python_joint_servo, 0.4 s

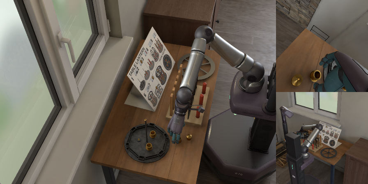R joints 4 56 70 100 -59 31 2, 389 417 55, 0 0 -100, 13 99 0, 52, tips 15 13 124, 24 81 126, 7 80 125, -10 40 66, -22 40 59. Torso joints 487. Base. Camera 236 1417 1631, 22 -61 -77, -96 -27 -5
arm.servo_j([0.068, 0.985, 1.223, 1.746, -1.035, 0.543, 0.038])
arm.gripper.move(0.052)
arm.move_thumb(0.015, 0.013, 0.124)
arm.move_index(0.024, 0.081, 0.126)
arm.move_middle(0.007, 0.080, 0.125)
arm.move_ring(-0.010, 0.040, 0.066)
arm.move_little(-0.022, 0.040, 0.059)
torso.move(0.487)
base.move(0.000, 0.000, 0.000)

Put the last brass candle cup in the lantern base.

arm.servo_j([0.050, 0.995, 1.185, 1.753, -1.058, 0.508, 0.054])
arm.gripper.move(0.040)
arm.move_thumb(0.015, 0.020, 0.124)
arm.move_index(0.024, 0.073, 0.126)
arm.move_middle(0.007, 0.073, 0.125)
